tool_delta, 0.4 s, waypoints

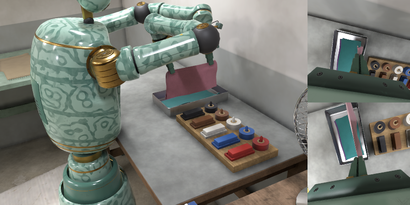R 36 495 1259, 24 97 10, 41 -1 -91, 2. L 209 498 1335, 16 98 7, 40 -1 -92, 2. Base. Camera 689, -3 45 89, 100 8 0

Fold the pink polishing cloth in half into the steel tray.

R500499500500500500499 L500500500500500500499 B513491500
